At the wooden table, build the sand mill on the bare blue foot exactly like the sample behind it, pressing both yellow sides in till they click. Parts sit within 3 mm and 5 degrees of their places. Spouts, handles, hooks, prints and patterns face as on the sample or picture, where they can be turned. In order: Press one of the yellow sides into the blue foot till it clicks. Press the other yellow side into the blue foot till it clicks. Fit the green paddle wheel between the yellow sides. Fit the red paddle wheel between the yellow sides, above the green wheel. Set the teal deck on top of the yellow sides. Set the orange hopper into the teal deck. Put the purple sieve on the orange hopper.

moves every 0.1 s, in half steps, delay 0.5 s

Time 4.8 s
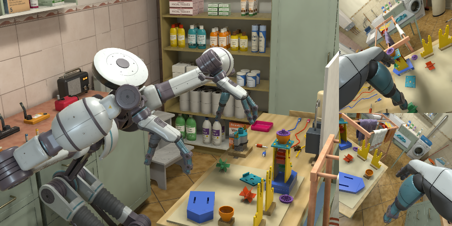C519 R492662592501600500592499462119t521486652i530630654m506630655e366659585 L560664697500600500408500538119t522514652i530370654m506370654e558640816

hold
R500496500 L500496500
R499488501e496484501 L499486501e508514489
R499474501e493468504 L499474501e511518483
R499462501e490454507 L499464499e511512480
R497456500e490444510 L499458501e508504480
R499454499499500499500e489444509 L497454500e505494483
R500458500e490446507 L500458500e503486486
R500460500e492448506 L501460499e500480489
R500460500e493446507 L500458500e500478492
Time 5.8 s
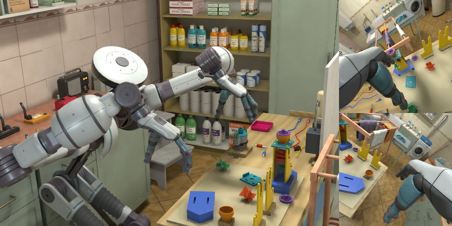C519 R492658592501600500592499462119t521486652i530630654m506630655e365654586 L560661697500600500407500538119t521514652i530370654m506370654e560643813

R500460500e494450506 L500460500499500499500e500480492
R500458500e493448507 L500460500e500478492
R500462500e493452504 L500462500e499476493
R500458500e493446507 L500456500e498474490
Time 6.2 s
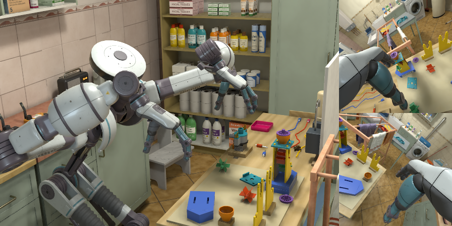C519 R492649592501600499592499462119t521486652i530630654m506630655e363642588 L560651697500600500408500538119t521514652i530370654m506370654e560640810

R500460500e494450506 L500460500e498474490
R500460500e494450506 L500462500e498476490
R500460500e492450506 L500460500e497474492
R500458500e493446507 L500458500e497472492
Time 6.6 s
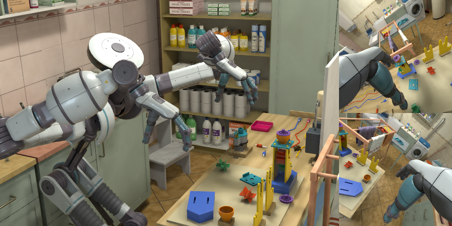C519 R492641592501600499592499462119t521486652i530630654m506630655e362631589 L560643697500600500408500538119t522514652i530370654m506370654e560636809

R500458500e493446507 L500456500e497472492
R500460500e493450507 L500460500e497472492
R500462500e494452506 L499464499e497474492
R499462499e492450506 L499464499e497476492
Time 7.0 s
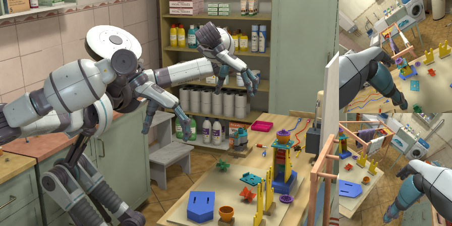C519 R492632593501600499592499462119t521486652i530630654m506630655e361620590 L560635697500600500408500538119t522514652i530370654m506370654e560630807

R499458499e492444506 L500458500e494472492
R500454500e492436509 L501456501e494472492
R501458501e492436509 L501458501e494476489
R501466501e492440509 L500466500e494482489
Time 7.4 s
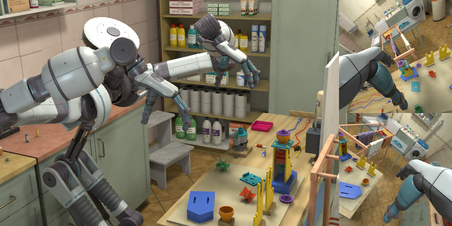C519 R492625593501600499592499462119t521486652i530630654m506630655e360612591 L560627697500600500408500538119t522514652i530370654m506370654e559626806

R501480499e493452504 L501480499e494492489
R503494497501500501500e497470503 L503496497501500501500e498508487
R503502497 L504504499e500514489
hold
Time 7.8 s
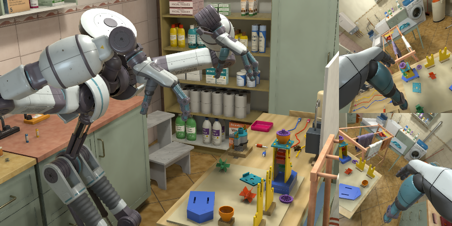C519 R491616592501600499592499462119t521486652i530630654m506630655e358600593 L560619697500600500408500538119t521514652i530370654m506370654e558621805

hold
hold
hold
R499498501
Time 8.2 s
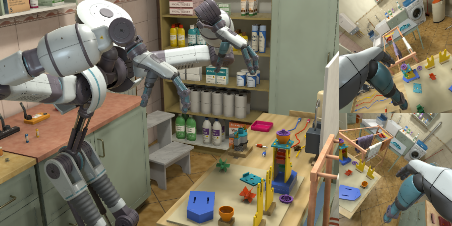C519 R492612592500600500592500462119t521486652i530630654m506630655e357590594 L560614697499600500408499538119t522514652i530370654m506370654e557621802

R499500499
R497502494500502500500
R496504490501502499500
R493506487501504499500
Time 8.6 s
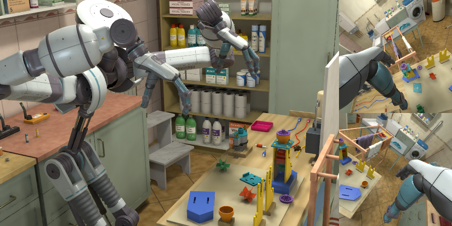C519 R492612592500600500592500462119t521486652i530630654m506630655e357590594 L560615697499600501408499538119t522514652i530370654m506370654e557621802

R490508485501504499500e490514499 L499498499
R489510483501506499500e489514500
R488512480501506499500e489520497
R488516477504506499500e490526496
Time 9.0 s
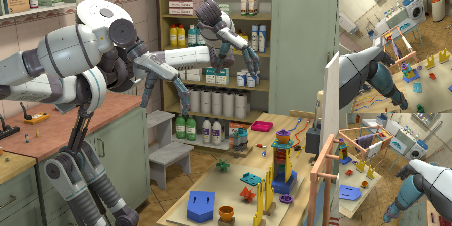C519 R492612592500600500592500461119t521486652i530630654m506630655e357590594 L560615697499600500408499538119t522514652i530370654m506370654e557621802

R488518475504506499500e489532494
R488524475504506499500e491534494
R490524476503508497500e491536494
R491526477504508499500
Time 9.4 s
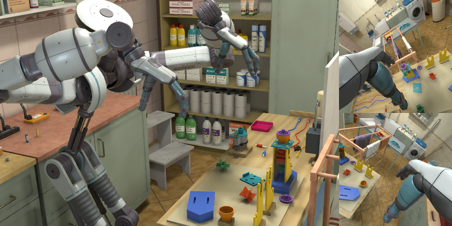C519 R490614588502600501591499458119t521486652i530630654m506630655e355595593 L560615697499600500408499538119t522514652i530370654m506370654e557621802

R493528479504506499500
R497530477504506499500e501546490
R500534480504506499500e506540491
R503536483504506499500e504538493
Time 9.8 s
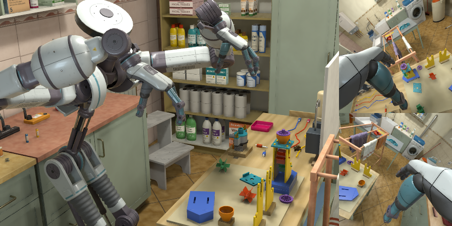C519 R488618584503600504589499455119t521486652i530630654m506630655e353600592 L560615697499600500408499538119t521514652i530370654m506370654e557621802

R507536487506504500500e514548489
R513536490506504500500e518550487
R518536493e524548487
R523536497503502500500
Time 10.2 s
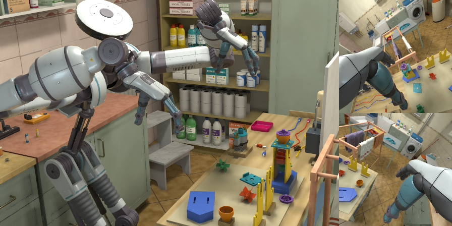C519 R486624580505600507587499450119t521486652i530630654m506630655e353610590 L560614697499600500408499538119t521514652i530370654m506370654e557621802

R528536503503502500500e531548486
R533532507e537544485
R537528511501500501500e541538487 Le500496503
R540528514e547534487
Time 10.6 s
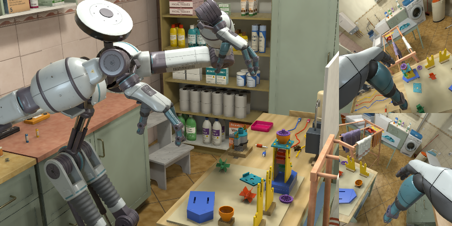C519 R488632577506599512585501447119t521486652i530630654m506630655e356621588 L560614697500600500408499538119t522514652i530370654m506370654e557620802

R547522518e549532487
R551516522500498500500e551526488
R547518524499496501500e549520490
R547516524e551516491
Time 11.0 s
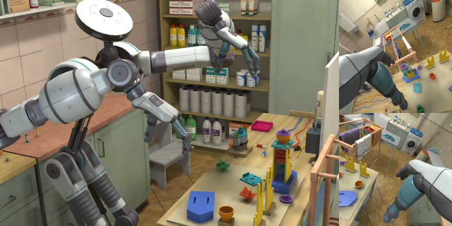C519 R494639577506599513584502446119t521486652i530630654m506630655e363630585 L560614697500600500408499538119t522514652i530370654m506370654e557620802

R547510526496496501500e551512491
R547504526494496500500e554506494
R547504529494496500500e551504494 Le500506497
R546498528494496500500e549498495
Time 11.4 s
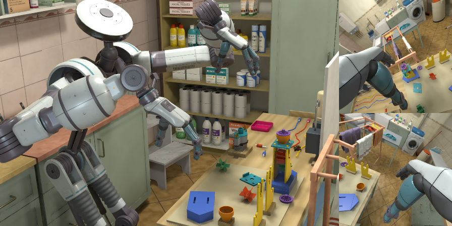C519 R502643580506599514584503447119t521486652i530630654m506630655e371634583 L560614697500600500408499538119t522514652i530370654m506370654e557620802

R543500528494496503500e549496495
R541496526493496501500e548494497
R537492525493498501500e540490497
R534496525494498500500e538490498
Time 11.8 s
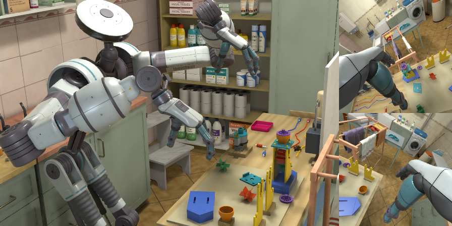C519 R512645586504599511586502449119t521486652i530630654m506630655e384637581 L560615697499600501408499538119t522514652i530370654m506370654e557620802

R530492524494498500500e537490500
R527492521494496500500e531490500
R524492518493498501500e528488500
R521494515494498500500e523490500
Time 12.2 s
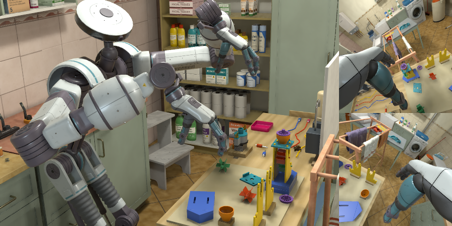C519 R521645591502600507587501451119t521486652i530630654m506630655e394636581 L560614697500600500408499538119t522514652i530370654m506370654e557620802

R517492514494498500500e517490500
R513496510e511494500
R509494508497500500500
R506496506
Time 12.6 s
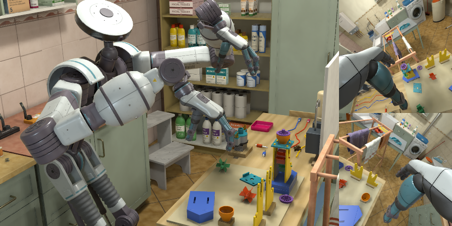C519 R527644595502600503588500453119t521486652i530630654m506630655e401634580 L560614697499600500408499538119t522514652i530370654m506370654e557621802

R504500504
hold
hold
hold
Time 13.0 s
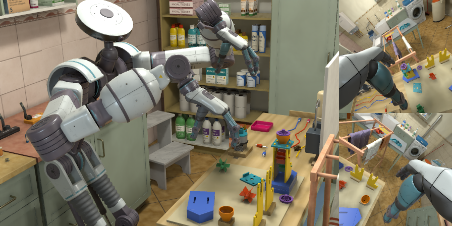C519 R531642598501600500589499454119t521486652i530630654m506630655e404632581 L560614697500600500408499538119t522514652i530370654m506370654e557620802

R510504501t500501500i500499500m500499500 L497502520500504500500e497490531
R524514504t500504501i500496501m500495500 L493508541500508500500e494480567
R544530509t500507501i500493501m500492500 L491514567500514500500e487472605
R558544512t500509501i500491501m500490500 L490520582500518500500e479472625
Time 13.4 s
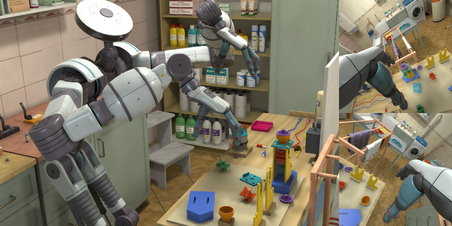C519 R531642598501600500589499454119t521486652i530630654m506630655e405632581 L560614697499600500408499538119t522514652i530370654m506370654e557620802

R571558513t500511500i500490500m500490500 L490526596500520500500e470486639
R577566513499500499500t500511500i500490500m500490500 L487530602499522501500e465512639
R578570512t500511500i500490500m500489500 L486534606499524501500
R578572512499500499500t500510500i500490500m500489500 L484536608500524503500
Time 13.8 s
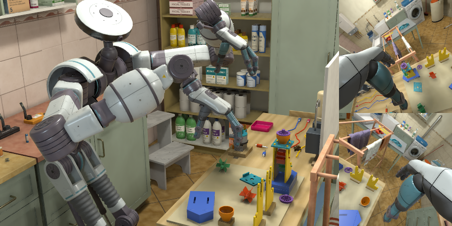C519 R534644598502600500589499454117t521489653i530627654m506627654e409633581 L559616702500600501409500542119t522514652i530370654m506370654e556617813

R578572512t500511500i500490500m500489500e557526516 L484534608500524503500
R572572512t500511500i500490500m500489500e554524516 L486536606500524503500e438546621
R561568509t500510500i500489500m500489500e545524516 L486536606501524501500e431544620
R550560509t500509500i500489500m500489500 L484538608501524501500
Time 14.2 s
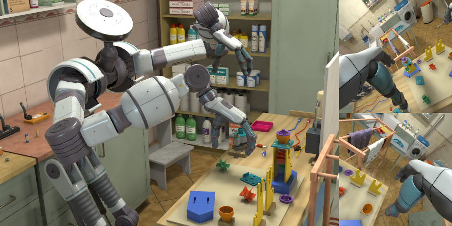C519 R549656601501600500589499454090t522503653i530613655m506614654e421639583 L557621721501600500416500554119t522514652i530370654m506370654e549618840

R533542504t500509500i500489500m500489500 L484534608500524500500
R517528503t500509500i500495500m500495500 L483538606499524501500
R504514501t500502500i500496500m500496500 L484538605500524503500
Rt500503500 L484538605501524501500
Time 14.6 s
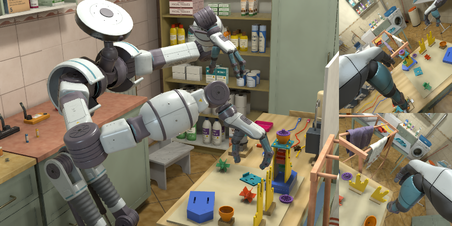C519 R562668603501600500589499454067t522514653i530602655m506602655e430642586 L554627740500600500425500566119t521514652i530370654m506370654e541625859

R499500499499500499500t500501500i500497500 L486540603501524501500
Rt500508499i500494499m500497499 L486542601499522501500
Rt500501500i500500499m499500500 L490538591499520501500
Ri500502500m500501500 L491534575500516500500
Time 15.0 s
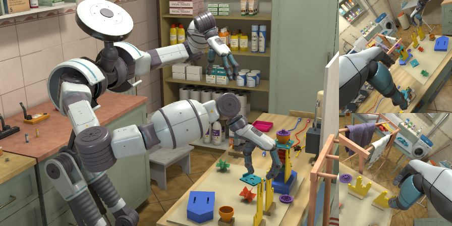C519 R570679604502600499589498454042t522527653i530589655m506589655e436647588 L550636764501600500439500579119t522514652i530370654m506370654e515630889

L495528551501512501500
Rt500499500 L497524531501508501500
hold
L500506503
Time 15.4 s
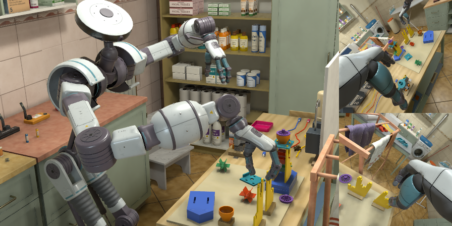C519 R570679604502600499589497454036t522529653i530585655m506587654e436647588 L548643782500600500452500588119t521514652i530370654m506370654e494626904

hold
hold
R499518499t500502500i500498500m500498500
R500538497t500505500i500495500m500495500
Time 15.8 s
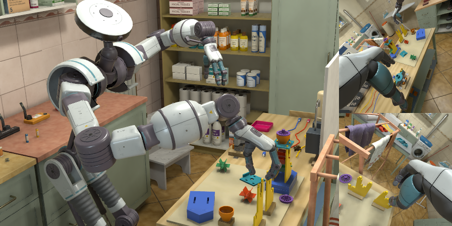C519 R570679604502600499589497454038t521529653i530587655m506587654e436647588 L546649794500600500461500592119t521514652i530370654m506370654e478620911

R499558496i500494500 L500500500
R499562496t500504500i500494500m500495500
R499564499t500504500i500494500m500495500e489520500
R500558500i500494500m500495500e493516501
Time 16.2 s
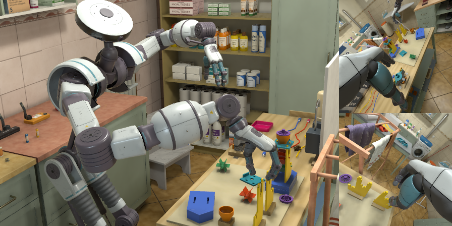C519 R570679604502600499589497454038t521529653i530587655m506587654e436647588 L546649794500600500461500592119t522514652i530370654m506370654e478620911

R500546500t500504500i500494500m500495500 Le503508500
R500534500t500504500i500494500m500495500
R500522500t500504500i500494500m500495500
R500512500t500504500i500494500m500495500
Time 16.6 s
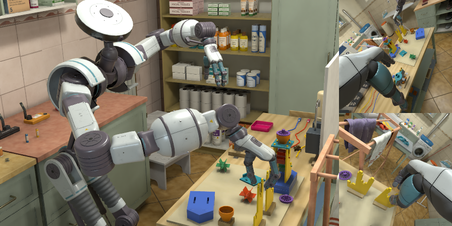C519 R570690603502600499589498454026t522534653i530580655m506581654e434652588 L546649794500600500461500592119t522514652i530370654m506370654e478620911

Rt499504500i500494500m500495500
Rt499504500i500494500m500495500
Rt500505500m500495500
Rt500501500m500495500
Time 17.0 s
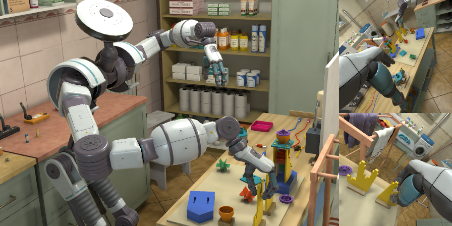C519 R570699603502600499589498454015t522539653i530573655m506575654e433655589 L546649794500600500461500592119t522514652i530370654m506370654e478621911

Rt501506498i500494498m500499499
Rt501512496i500490496m500499498
Rt502517494i499488495m500498497
Rm500497498
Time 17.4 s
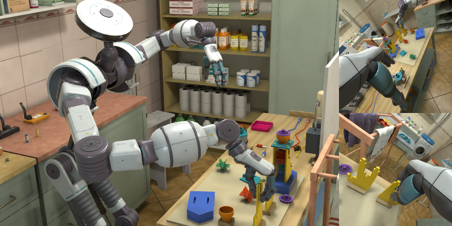C519 R570700603502600499589497454005t521543653i530567655m506569655e433655589 L546649794500600500461500592119t522514652i530370654m506370654e478621911

Rt501516495i499487495m500496499
hold
hold
hold
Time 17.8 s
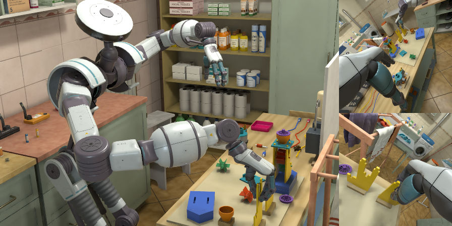C519 R570700603502600499589497454001t521544653i530565655m506567654e433655589 L546649794500600500461500592119t522514652i530370654m506370654e478621911

R500490500
R500478500
R500458500
R499448504
R499450516500498500500
R497464531501494501500e504482499
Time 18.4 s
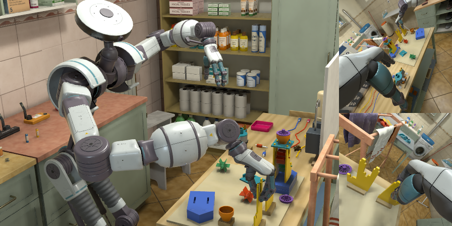C519 R570700603502600499589497454000t521545653i529565655m506566654e433655589 L546649794500600500461500592119t522514652i530370654m506370654e478621911

R486472557501490501500
R471472578500486500500
R450480591500484500500
R434484590500482500500
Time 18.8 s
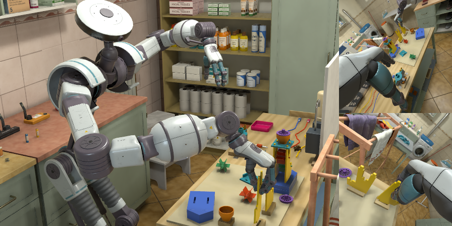C519 R570691604502600499589497454000t521545653i529564655m506567654e434653588 L546649794500600500461500592119t522514652i530370654m506370654e478621911

R422492583500482503500e457492486
R413496574500482503500e449488484
R406500562501484501500e436490482
R399508552503484503500e426494484
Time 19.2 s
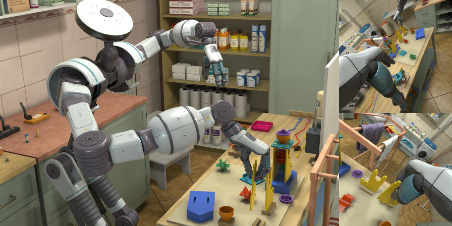C519 R566686616503600499592497461000t521545653i529564655m506567654e434650588 L546650794500600500461500592119t522514652i530370654m506370654e478621911

R399512535503484503500e416490485
R405516519501484501500e414488488
R435520506501490501500e435492492
R466518498501494501500
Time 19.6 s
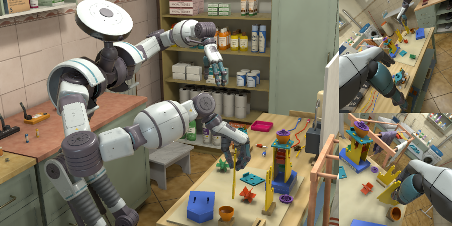C519 R550684633503600498596497472000t521545653i529564655m506567654e425649585 L546649794500600500461500592119t522514652i530370654m506370654e478621911

R490516496
R499512499
hold
R500502500
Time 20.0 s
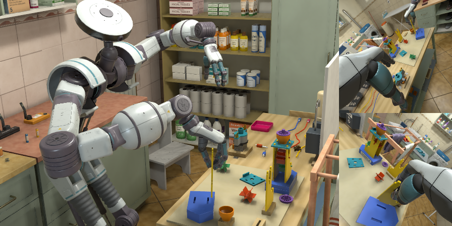C519 R531686639503600498598497483000t521545653i529564655m506567654e409647582 L546649794500600500461500592119t521514652i530370654m506370654e478621911

hold
hold
hold
R500504500497506497500
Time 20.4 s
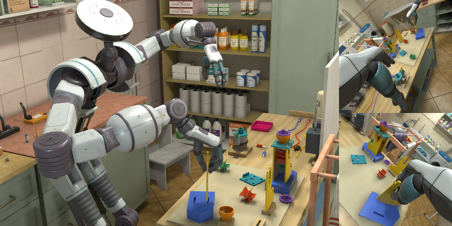C519 R528689639502600499599498484000t521545653i529564655m506567654e404647582 L546649794500600500461500592119t521514652i530370654m506370654e478621911

R500508500496510496500
R499510501496510496500
R499508501497506497500
R499510501
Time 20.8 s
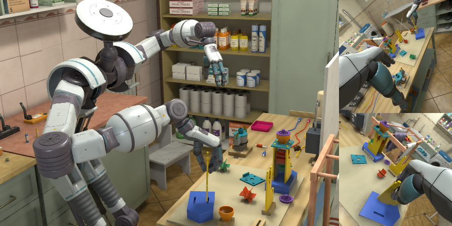C519 R528689639502600499599498484000t521545653i529564655m506567654e404647582 L546649794500600500461500592119t522514652i530370654m506370654e478621911

R500510500
R500510500
R500500500
hold
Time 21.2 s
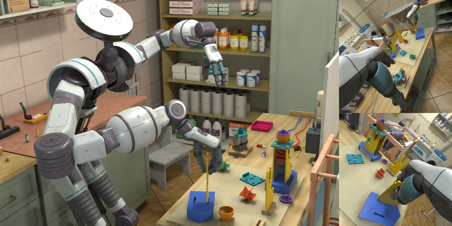C519 R528691639504600497598495479000t521545653i529564655m506567654e404648582 L546649794500600500461500592119t522514652i530370654m506370654e478621911

hold
hold
hold
hold
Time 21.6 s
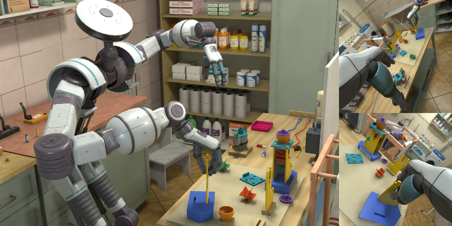C519 R528692639505600496597495478000t521545653i529564655m506567654e404649582 L546649794500600500461500592119t522514652i530370654m506370654e478621911

R500496500
R501492499
R501492499
R500496500
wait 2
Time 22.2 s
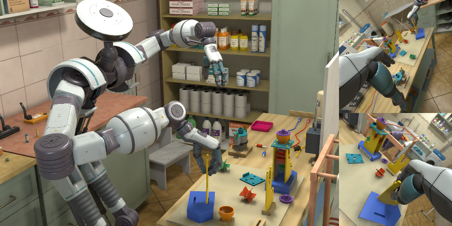C519 R528692639505600496597495478000t521545653i529564655m506567654e404649582 L546649794500600500461500592119t522514652i530370654m506370654e478621911

hold
R501502501
R501504501500502497500
R500506503
R499508501
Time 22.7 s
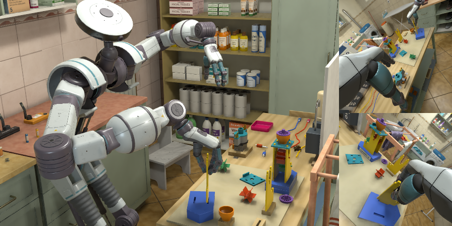C519 R528691639505600496597495478000t521545653i529564655m506567654e404649582 L546649794500600500461500592119t522514652i530370654m506370654e478621911

R500510500
R500512500
hold
hold
Rt503516495
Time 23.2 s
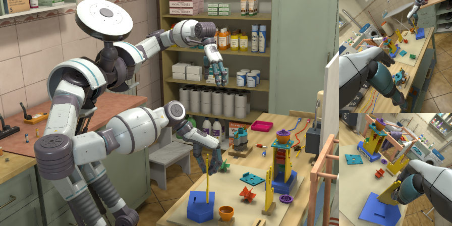C519 R528692639506600496597493477000t521545653i529564655m506567654e404649582 L546649794500600500461500592119t522514652i530370654m506370654e478621911

hold
R500502500t503519493i500486494m501495497
R500508500t504523491i499484493m501493496
R500516500t504524491i499483493
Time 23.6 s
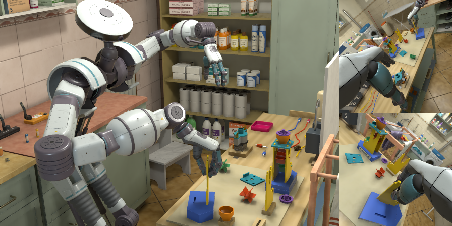C519 R528693639506600496597493477000t521545653i529564655m506567654e404650582 L546649794500600500461500592119t522514652i530370654m506370654e478621911

R500518500
R501518499m500493497
R500520500
R500524500
R500518500
R501508499
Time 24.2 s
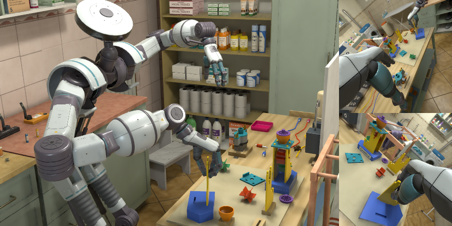C519 R528696639506600496597494477000t521545653i531564655m506567654e404651582 L546649794500600500461500592119t522514652i530370654m506370654e478621911

R501500499
R500494500
R500494500
R500494500
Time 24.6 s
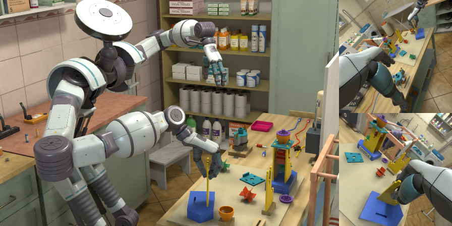C519 R528696639507600496597493477000t521546653i532563655m506567654e403651583 L545649795500600500461500592119t522514652i530370654m506370654e478621911

hold
hold
hold
R500502500t502517494i498488495m500495497
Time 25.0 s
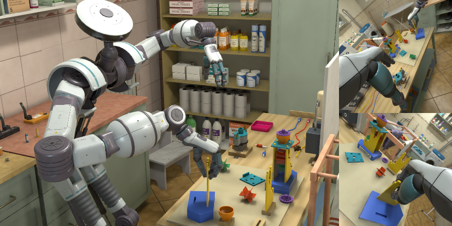C519 R528696639506600496597494477000t521545653i532564655m506567654e404651582 L546650794500600500461500592119t522514652i530370654m506370654e478621911

R500506500t500505499i499497499m500498500
Rt500499500i500501500m500501500
R500504500
R500504500t500499500i500501500m500501500
